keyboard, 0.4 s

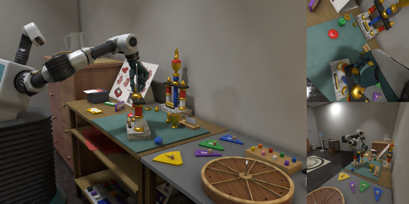R -83 286 1271, -10 93 -36, 59 34 73, 17, tips 16 32 124, 24 64 126, 6 63 124, -10 43 56, -22 42 51. Base. Camera 1210, 0 27 96, 100 0 0

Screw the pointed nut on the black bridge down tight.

> d1 e12 x15 thumb -1 0 0 middle 0 1 1
